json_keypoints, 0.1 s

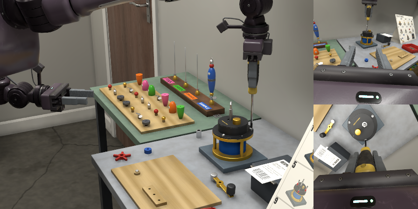R 526 -503 234, 0 0 -100, 90 43 0, 33. L 297 -77 161, 50 -87 0, -87 -50 0, 49. Base. Camera -629 -1207 693, 69 63 -36, 67 -75 -4
{"right": {"points": [526.1, -502.9, 353.6, 502.1, -514.0, 233.7, 549.5, -491.2, 233.6]}, "left": {"points": [237.0, 26.6, 161.0, 267.1, -94.6, 161.3, 327.1, -60.0, 161.6]}, "base": [0.0, 0.0, 0.000]}

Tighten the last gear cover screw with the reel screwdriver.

{"right": {"points": [525.6, -501.2, 356.1, 519.4, -509.1, 236.1, 531.8, -493.4, 236.1]}, "left": {"points": [236.4, 27.1, 161.1, 266.4, -94.1, 161.6, 326.4, -59.5, 161.9]}, "base": [0.1, -0.1, 0.000]}
